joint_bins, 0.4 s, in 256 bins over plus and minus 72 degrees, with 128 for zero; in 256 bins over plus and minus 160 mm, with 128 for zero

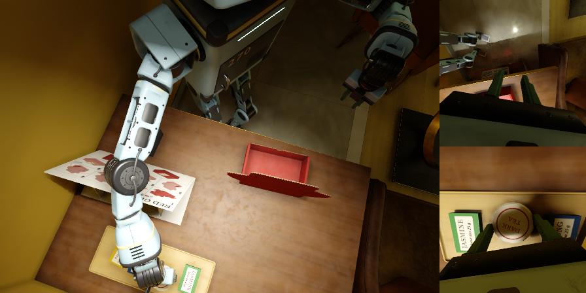R joints 83 61 -119 43 112 -44 23, 443 -700 24, 15 -16 -97, -70 -72 1, 85. L joints 81 42 -68 113 -100 104 -15, 413 188 238, 1 0 -100, 99 13 1, 36. Torso joints 510. Base. Camera 441 -428 1074, -22 19 -96, 64 77 0

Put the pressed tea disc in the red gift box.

154 143 126 153 106 112 142 183 128 128 128 128 128 128 128 84 128 128 128 128
